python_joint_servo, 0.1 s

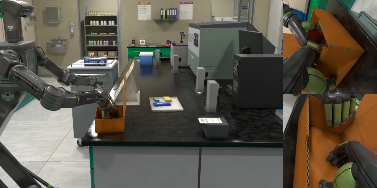R joints 59 32 -79 85 72 -45 -11, 508 -53 17, -1 1 -100, 49 87 0, 42, tips 15 17 124, 21 76 125, 4 72 125, -13 76 122, -28 78 110. L joints 36 37 -50 96 66 -46 -66, 520 94 40, 54 -6 -84, 3 100 -6, 11, tips 16 -39 122, 21 -66 125, 4 -65 126, -13 -63 121, -28 -62 110. Torso joints 442. Base. Camera 568 -1660 600, 8 97 -25, 100 -8 -1
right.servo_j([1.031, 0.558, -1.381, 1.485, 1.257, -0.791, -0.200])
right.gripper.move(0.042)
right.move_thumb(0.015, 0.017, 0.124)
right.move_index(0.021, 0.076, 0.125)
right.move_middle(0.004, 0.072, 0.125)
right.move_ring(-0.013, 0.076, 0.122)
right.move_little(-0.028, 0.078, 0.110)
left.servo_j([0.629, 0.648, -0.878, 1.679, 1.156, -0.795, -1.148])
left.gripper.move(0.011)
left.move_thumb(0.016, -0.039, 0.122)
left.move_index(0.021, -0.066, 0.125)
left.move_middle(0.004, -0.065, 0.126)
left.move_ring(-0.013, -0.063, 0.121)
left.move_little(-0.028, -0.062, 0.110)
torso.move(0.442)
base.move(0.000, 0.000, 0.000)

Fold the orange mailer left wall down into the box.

right.servo_j([1.010, 0.553, -1.391, 1.465, 1.253, -0.771, -0.220])
right.gripper.move(0.027)
right.move_thumb(0.015, 0.027, 0.123)
right.move_index(0.021, 0.073, 0.125)
right.move_middle(0.004, 0.073, 0.125)
left.servo_j([0.616, 0.653, -0.874, 1.688, 1.135, -0.762, -1.162])
left.gripper.move(0.000)
left.move_thumb(0.017, -0.060, 0.113)
left.move_index(0.020, -0.051, 0.120)
left.move_middle(0.004, -0.054, 0.122)
left.move_ring(-0.012, -0.060, 0.120)
left.move_little(-0.028, -0.061, 0.110)
